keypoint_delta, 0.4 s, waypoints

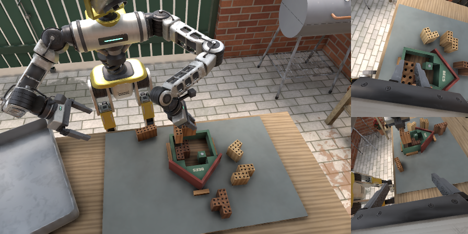R -300 676 526, 70 70 12, 17 1 -99, 110. L 80 758 596, 57 82 9, 14 0 -99, 28. Base. Camera 916, 1 77 64, 100 -2 0

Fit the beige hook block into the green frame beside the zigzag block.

R499501499 L499507500494502527502502473 B500500500
